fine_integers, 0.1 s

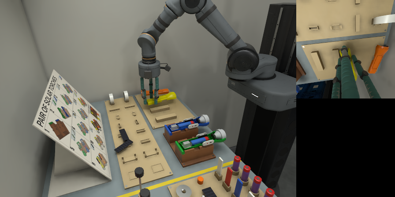R 516 -172 852, 1 0 -100, 59 -81 1, 45. Base. Camera 768 640 1324, -25 -84 -48, -95 31 -6
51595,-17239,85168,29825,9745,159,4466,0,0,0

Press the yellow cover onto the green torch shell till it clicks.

51421,-11652,86604,29945,9513,-9,3681,-1,0,-1
